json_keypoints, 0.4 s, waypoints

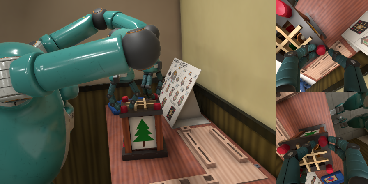R 340 -47 210, -1 1 -100, -92 38 1, 31, tips 0 -25 145, 12 23 146, -12 23 147. L 483 43 209, 0 0 -100, 83 56 1, 31, tips 0 24 145, 12 -24 147, -12 -24 146. Base. Camera 193 -922 506, 22 94 -27, 97 -25 -9
{"right": {"points": [341.6, -47.8, 330.5, 363.6, -56.6, 210.1, 316.7, -37.2, 210.8], "thumb": [0.0, -24.5, 145.3], "index": [11.5, 23.3, 146.4], "middle": [-11.5, 23.3, 146.6]}, "left": {"points": [482.4, 42.2, 328.6, 504.1, 56.9, 208.8, 461.8, 28.5, 208.5], "thumb": [0.0, 24.3, 145.4], "index": [11.5, -23.8, 146.7], "middle": [-11.5, -23.6, 146.4]}, "base": [0.0, 0.0, 0.000]}

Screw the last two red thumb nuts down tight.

{"right": {"points": [340.5, -45.6, 327.9, 357.0, -34.5, 207.8, 322.7, -56.9, 208.0], "thumb": [0.0, -19.5, 145.3], "index": [11.5, 18.3, 146.4], "middle": [-11.5, 18.3, 146.6]}, "left": {"points": [481.4, 43.2, 327.6, 481.6, 64.6, 207.7, 481.5, 23.4, 207.5], "thumb": [0.0, 19.3, 145.4], "index": [11.5, -18.8, 146.7], "middle": [-11.5, -18.6, 146.4]}}
